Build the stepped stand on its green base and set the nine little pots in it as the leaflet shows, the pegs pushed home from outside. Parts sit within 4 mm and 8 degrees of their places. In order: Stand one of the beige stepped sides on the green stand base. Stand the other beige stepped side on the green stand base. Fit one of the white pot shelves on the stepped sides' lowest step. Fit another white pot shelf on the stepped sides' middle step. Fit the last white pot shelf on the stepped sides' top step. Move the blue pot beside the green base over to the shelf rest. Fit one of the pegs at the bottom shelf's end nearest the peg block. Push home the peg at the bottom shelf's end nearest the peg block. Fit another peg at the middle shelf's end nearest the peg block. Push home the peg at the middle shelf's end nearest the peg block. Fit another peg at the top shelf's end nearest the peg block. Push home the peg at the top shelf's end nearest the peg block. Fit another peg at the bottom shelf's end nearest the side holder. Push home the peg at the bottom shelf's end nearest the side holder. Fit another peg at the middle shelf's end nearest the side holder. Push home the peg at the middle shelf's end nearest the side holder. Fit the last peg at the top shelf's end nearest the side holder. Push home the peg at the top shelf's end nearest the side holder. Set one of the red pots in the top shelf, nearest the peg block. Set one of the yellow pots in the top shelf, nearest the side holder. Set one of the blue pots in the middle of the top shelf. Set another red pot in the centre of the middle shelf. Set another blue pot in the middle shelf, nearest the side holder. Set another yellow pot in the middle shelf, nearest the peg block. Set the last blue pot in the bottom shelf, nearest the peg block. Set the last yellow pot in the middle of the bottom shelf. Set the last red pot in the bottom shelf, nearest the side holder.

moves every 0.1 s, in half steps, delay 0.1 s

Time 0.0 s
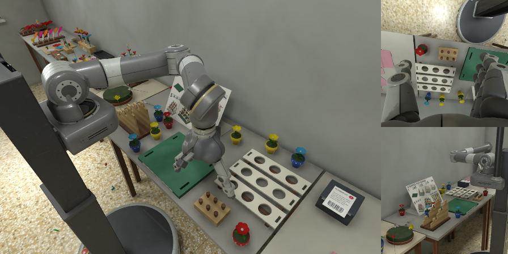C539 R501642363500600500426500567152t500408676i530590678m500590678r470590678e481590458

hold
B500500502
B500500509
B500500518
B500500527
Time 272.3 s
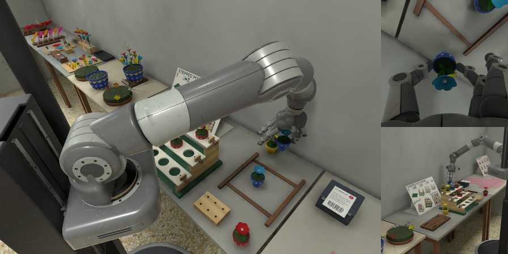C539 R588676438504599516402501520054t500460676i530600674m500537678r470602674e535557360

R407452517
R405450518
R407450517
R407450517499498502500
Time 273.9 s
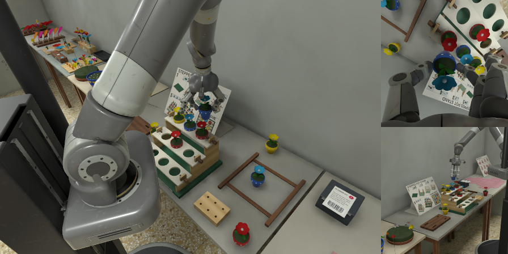C539 R503640454503599516402500519054t500460676i530598675m500537678r470603673e498509366

R397494518
R399500518499498502500
R409518515
R421540514
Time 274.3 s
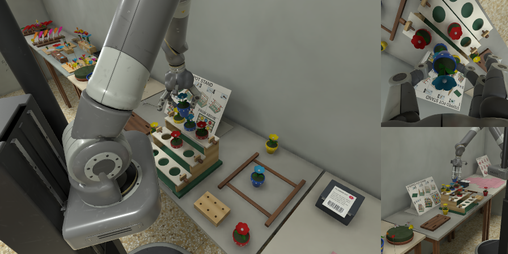C539 R480639458503599515402500518054t500460676i530598675m500537678r470603673e489506373

R433562512
R441580510
R451590510
R460590507
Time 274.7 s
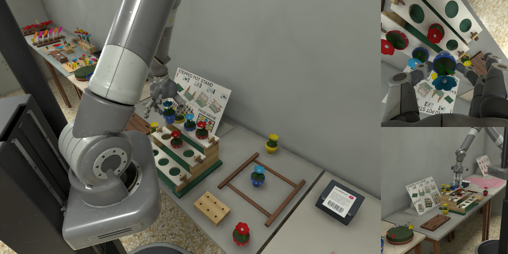C539 R464652461502599515402500518054t500460676i530598675m500537678r470603673e485511387

R474576503
R486556502
R494528500
R499508498
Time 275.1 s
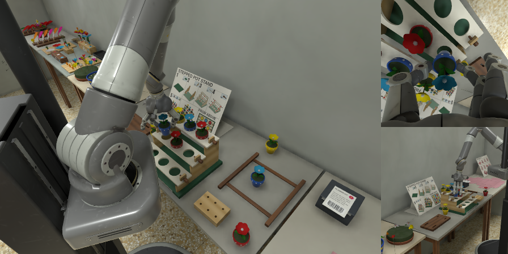C539 R457669462502599515402500518054t500460676i530598675m500537678r470603673e481520401

hold
hold
hold
R502508499
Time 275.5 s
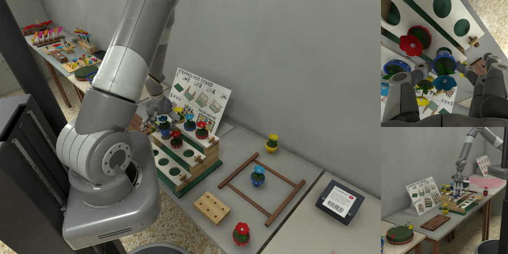C539 R457670462502599515402499518054t500460676i530598675m500537678r470603673e480521401

R504518501
R504522501e502514514
R500522500e498514515
R499528498e493516519
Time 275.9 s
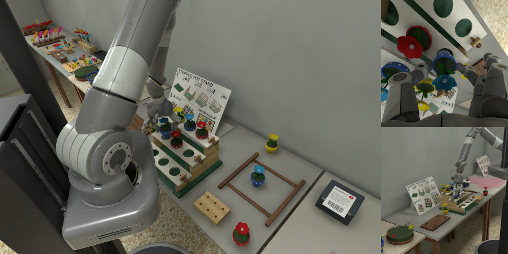C539 R458674462502599515402499518054t500460676i530598675m500537678r470603673e481523403

R499534498e491520521
R500528500e493518519
R500518500e495512512
R500510500e496506507
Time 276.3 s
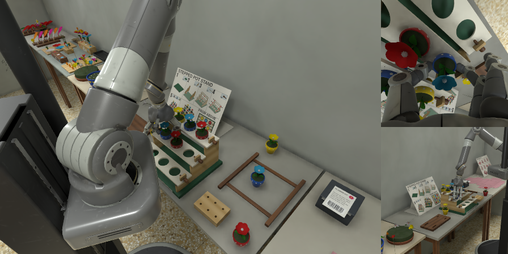C539 R458680462502599515402500518054t500460676i530598675m500537678r470603673e479527407

Re497502503
hold
hold
hold
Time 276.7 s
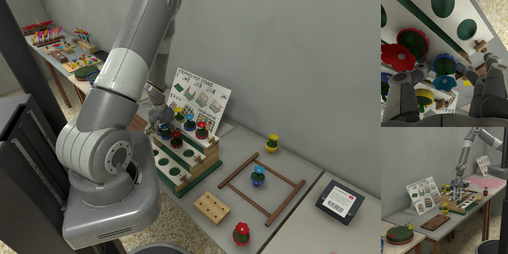C539 R458682463502599515402499517054t500460676i530598675m500537678r470603673e479527408

Rt500504499m500494499r500502499
Rt500501500m500499500r500501500
Rt500498500m500501500
Rt500497500m500503500
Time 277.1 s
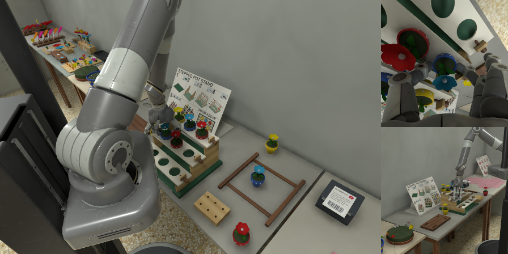C539 R458682462502599515402499518055t500460676i530598675m500539678r470604673e479527408

Rt500496500m500503500r500499501
Ri500502499m500503500r500500501
Ri500511494r500509494
Ri500516490r500515490
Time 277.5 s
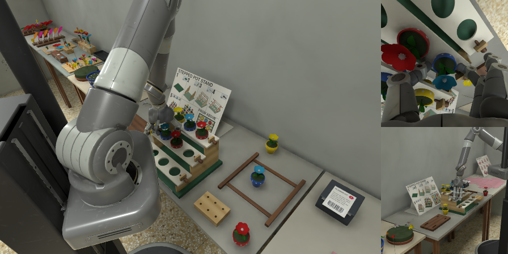C539 R458682462502599515402499518062t500456676i530599675m500542678r470604673e479527408

Ri500515490r500511492
Ri500513490r500513489
R500498500i500512491r500510492
R500496500i500509493
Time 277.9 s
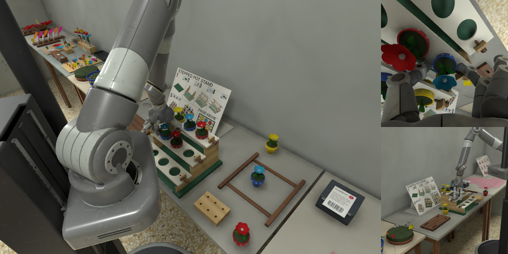C539 R458682462502599515402499518063t500456676i530617663m500542678r470618662e479527408

R499484498
R499468498i500502498r500501499
R500452500
R500440500
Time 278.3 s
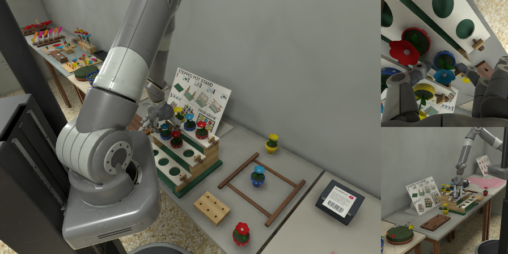C539 R458677462502599515402499518063t500456676i530623659m500542678r470624658e479525406

R497434505498498499500i500503497r500501499
R492432515495494497500
R481436530489488497500
R472446547480484495500
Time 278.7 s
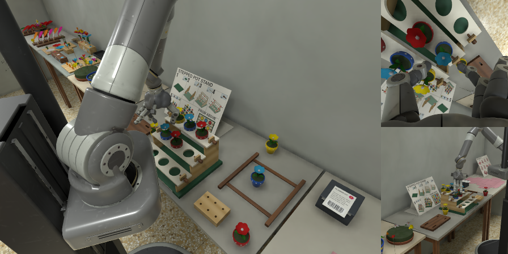C539 R457662464503599513401502514063t500456676i530622659m500542678r470625657e481518398

R466470557474480497500
R464500556475480499500
R466522555477480498500
R464534558477478498500
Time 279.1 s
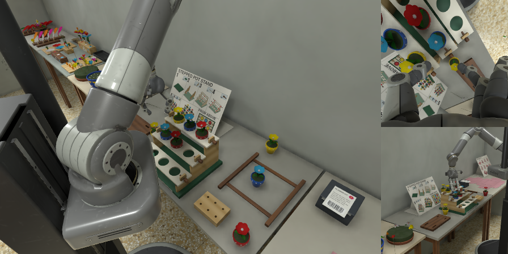C539 R449657476505600496400504499063t500456676i530622659m500542678r470625657e480526406

R463548560477478498500
R464564558477480500500
R468576550479482500500
R476584540484486500500
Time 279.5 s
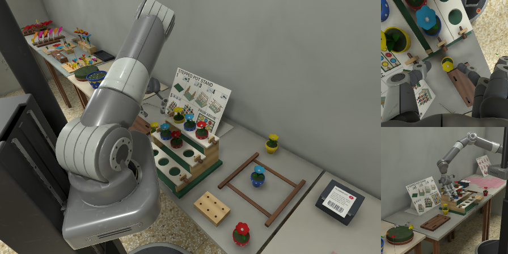C539 R441669488506597478402502482063t500456676i530622659m500542678r470625657e470547424

R481578530490490501500
R491562519496492501500
R497538511500496500500
hold
